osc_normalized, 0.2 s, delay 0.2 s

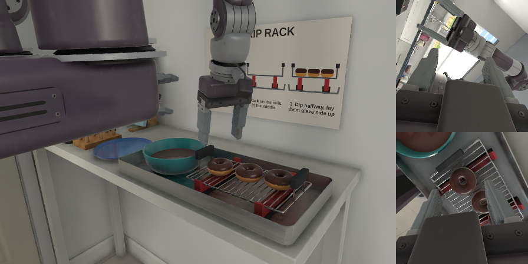R 335 -136 121, 9 20 -98, 91 -42 -1, 68. L 342 23 192, 1 -99 12, 42 11 90, 71. Base. Camera -111 -473 298, 71 64 -29, 66 -75 -4

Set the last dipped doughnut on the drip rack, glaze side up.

done
